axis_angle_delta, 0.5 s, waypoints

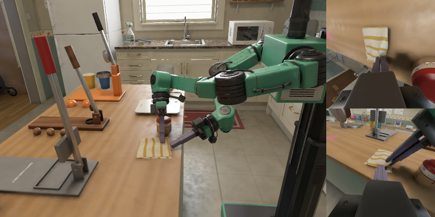R 491 206 17, 85 41 -34, 44 -90 1, 0. L 534 191 27, -7 52 -85, 12 -84 -53, 4. Camera 445 932 485, 10 -91 -41, -99 -10 -2

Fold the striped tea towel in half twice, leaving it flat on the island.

right position: 0.0 0.0 -0.3
left position: 0.0 0.0 0.0; rotation: 0.91 0.03 0.41 0.1; gripper: 0.0
